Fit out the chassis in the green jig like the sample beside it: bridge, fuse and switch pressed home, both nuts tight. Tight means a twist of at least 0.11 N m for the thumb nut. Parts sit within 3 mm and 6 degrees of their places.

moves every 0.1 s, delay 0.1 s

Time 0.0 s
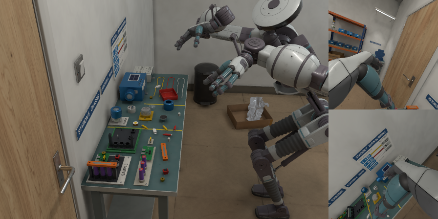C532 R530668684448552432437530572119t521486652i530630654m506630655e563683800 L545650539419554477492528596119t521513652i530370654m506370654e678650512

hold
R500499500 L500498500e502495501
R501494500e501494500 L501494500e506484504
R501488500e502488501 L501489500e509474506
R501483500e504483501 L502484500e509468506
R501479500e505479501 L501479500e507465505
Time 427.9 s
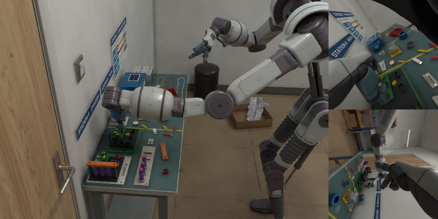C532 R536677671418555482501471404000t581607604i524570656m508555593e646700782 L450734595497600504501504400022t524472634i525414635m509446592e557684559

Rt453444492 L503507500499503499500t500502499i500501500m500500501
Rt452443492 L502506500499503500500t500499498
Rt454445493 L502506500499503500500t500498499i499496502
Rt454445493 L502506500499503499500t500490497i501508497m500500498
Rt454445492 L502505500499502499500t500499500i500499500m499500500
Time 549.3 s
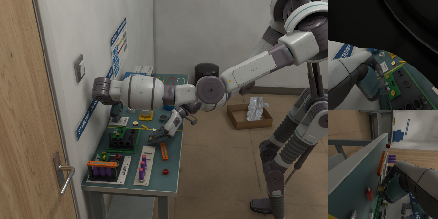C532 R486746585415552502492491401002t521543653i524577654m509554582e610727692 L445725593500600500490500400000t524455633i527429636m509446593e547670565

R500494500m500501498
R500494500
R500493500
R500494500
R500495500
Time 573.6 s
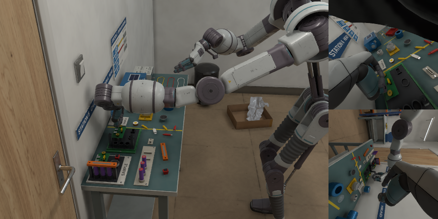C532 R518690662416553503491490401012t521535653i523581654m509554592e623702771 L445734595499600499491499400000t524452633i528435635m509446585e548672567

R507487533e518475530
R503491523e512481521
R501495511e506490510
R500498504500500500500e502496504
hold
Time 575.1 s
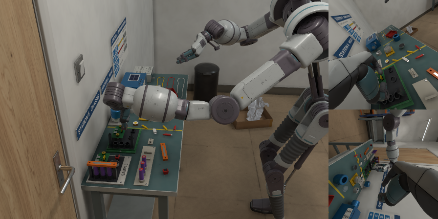C532 R521685675416554502491490401012t521535653i523581654m509554592e632691785 L457725579498600499500499400016t524467634i526417635m509446593e560685551

L534501455500494499500
L534503455500494499500
R500500500 L533505456501495499500
L532507456501495499500
L532508456500494499500
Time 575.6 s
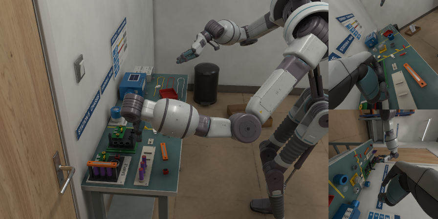C532 R521685675416554502491490401012t521535653i523581654m509554592e632691785 L475725557499600500510500401016t524468634i526416635m509446593e579695533

L532509457500494499500
L533511457500494499500
L532514458500494499500
L529516462500495500500
L524517468500495500500
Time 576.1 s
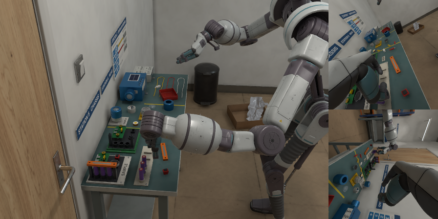C532 R521685675416554502491490401012t521535653i523581654m509554592e632691785 L491731535499600499521500402016t524468634i526416635m509446593e598700519

L516516477500496500500
L510514487500497499500
L504508495
hold
hold
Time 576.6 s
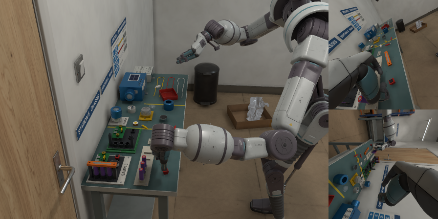C532 R521685675416554502491490401012t521535653i523581654m509554592e631691785 L497737527499600500526500403016t524468634i526416635m509446593e608702514

L500500500
hold
L504507501
L510518503500499500500
L512525503
L508523502
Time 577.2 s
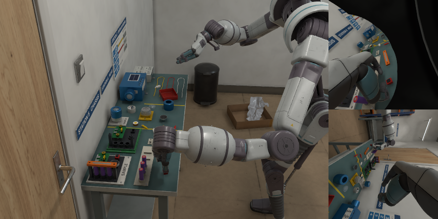C532 R521685675416554502491490401012t521535653i523581654m509554592e631691785 L500741528500600499526499404016t524468634i526416635m509446593e610703514

L502516500
L500513501
L500508500
L500505500
hold
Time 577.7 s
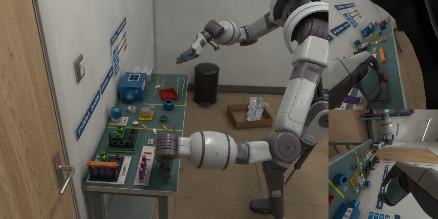C532 R521685675416554502491490401012t521535653i523581654m509554592e631691785 L501748528500600499527500404016t524468634i526416635m509446593e612706515

hold
Lt500498500i500502500
Lt500495500i500505500
hold
Li500505500
Lt500498500i501505500
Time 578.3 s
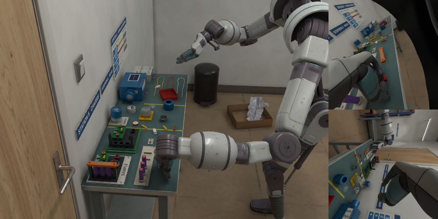C532 R521685675416554502491490401012t521535653i523581654m509554592e631691785 L501749528500600499527499404012t524465634i526420636m509446593e612706515

Li501505500
Lt500498500i501505500
Lt500497500i500505500
Lt500496500i500505500
Lt500499499i500502499m500500499
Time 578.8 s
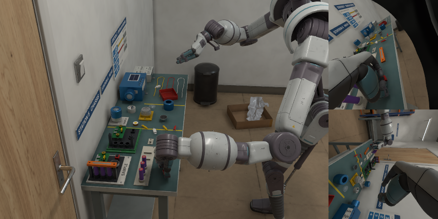C532 R521685675416554502491490401012t521535653i523581654m509554592e631691785 L501748528500600499527499404005t524461634i527427636m509446593e612706515

Lt501496497i501504497m500500497
Lt501493495i501507495m500501496
Lt501492496m500500496
Lt501491497i502508496m500500496
Lm500500496
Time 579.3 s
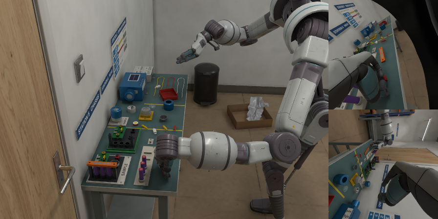C532 R521685675416554502491490401012t521535653i523581654m509554592e631691785 L501749528500600499527499404003t524461633i527428635m509446589e612706515

Lm500500496
Li501509496m500500496
hold
L500498500m500500496
L500495500
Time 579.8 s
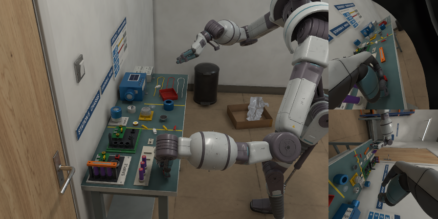C532 R521685675416554502491490401012t521535653i523581654m509554592e631691785 L501748528500600499527499404003t524460633i527428636m509446583e612706515

L500491500
L500489500m500499498
L498487504500497500500
L495485510500492500500
L489484520500487500500
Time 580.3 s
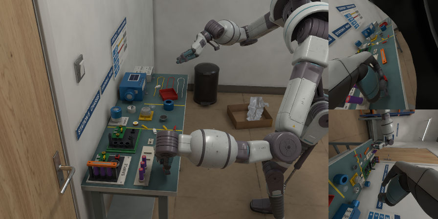C532 R521685675416554502491490401012t521535653i523581654m509554592e631691785 L501744528499600499528499404003t524460633i527428636m509445579e612705514

L484484530499483500500
L479485539499481499500
L477487543499480499500
L475489545499480500500
L475491546499480500500e486513530
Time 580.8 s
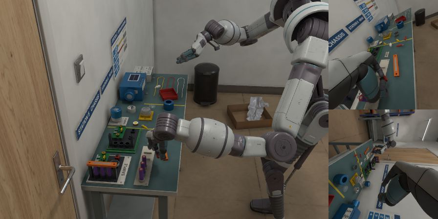C532 R521685675416554503491490401012t521535653i523581654m509554592e631691785 L492737544501600498554498416003t524460633i527428636m509445579e610709521

L474491548500480500500
L474492549500480500500
L474494548499480500500
L474496548499480500500
L474497547499480500500
